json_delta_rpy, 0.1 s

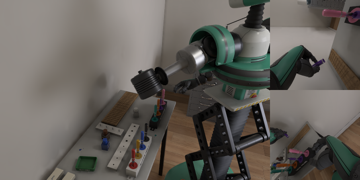R 333 93 104, -29 91 -29, 90 16 -40, 27, tips 15 26 124, 24 68 125, 6 67 125, -10 40 66, -22 39 60. L 418 338 160, 62 40 -68, -58 82 -5, 3, tips 15 -34 124, 16 -59 126, 7 -45 63, -10 -42 56, -22 -42 51. Base. Camera -600 816 840, 77 -34 -54, -41 -91 0

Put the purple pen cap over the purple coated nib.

{"left": {"position": {"x": -13.7, "y": -10.6, "z": 6.7}, "rotation": {"roll": 3.1, "pitch": -3.9, "yaw": -0.7}, "grip": 0.00}}
